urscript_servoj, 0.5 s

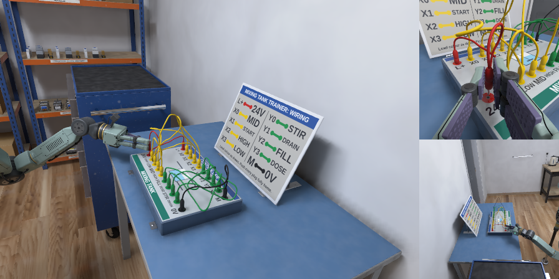R joints -70 40 81 131 113 46 13, 714 -185 101, 56 -82 -16, -83 -56 0, 11. Torso joints 583. Base. Camera 195 -956 560, 68 59 -43, 68 -73 6
servoj([-1.2219, 0.6989, 1.4152, 2.2902, 1.9679, 0.7968, 0.2244])
rq_move(232)
set_torso([0.583])
set_base([0.000, 0.000, 0.0000])

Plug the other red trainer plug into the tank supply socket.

servoj([-1.2540, 0.6759, 1.4533, 2.2780, 1.9562, 0.7820, 0.2671])
rq_move(255)
set_base([0.000, 0.000, 0.0005])
